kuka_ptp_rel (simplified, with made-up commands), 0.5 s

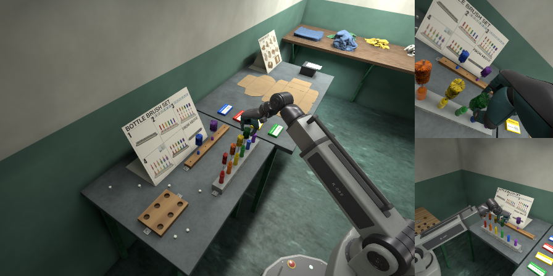R joints 24 109 78 10 -74 -16, 641 -211 202, -2 0 -100, 99 -13 -2, 15, tips 16 23 121, 15 71 123, 7 33 72, -8 29 66, -18 31 58. Torso joints 503. Base. Camera 353 583 874, 39 -64 -66, -82 -57 6

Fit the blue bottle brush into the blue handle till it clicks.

PTP_REL {A1 -0.29, A2 3.63, A3 15.6, A4 -0.32, A5 -3.54, A6 0.90}
GRIP(30.4)
SET_thumb({thumb_x 0.0, thumb_y -3.0, thumb_z 0.7})
SET_index({index_x 0.6, index_y 4.4, index_z 0.3})
SET_middle({middle_x -1.1, middle_y 1.8, middle_z 10.4})
SET_ring({ring_x -1.0, ring_y 2.6, ring_z 7.4})
SET_little({little_x -1.0, little_y 1.8, little_z 7.7})
